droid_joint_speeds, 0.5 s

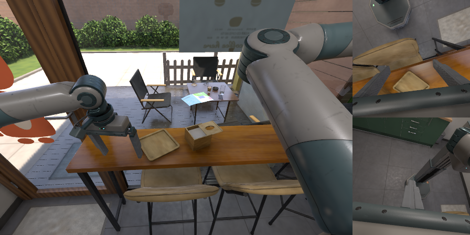R joints 109 -6 82 99 29 104 80, 321 -503 420, -61 22 -76, 12 98 18, 0. L joints 93 45 -83 124 93 -91 68, 516 176 229, 8 -8 -99, 20 98 -6, 128. Torso joints 888. Camera 144 -5 649, 81 -5 -58, -6 -100 0

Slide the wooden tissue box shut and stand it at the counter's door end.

[-0.08, -0.09, -0.06, 0.20, -0.69, 0.10, -0.14, 1.00, -0.08, -0.12, -0.01, -0.12, -0.15, 0.13, -0.24, 0.00, 0.000]
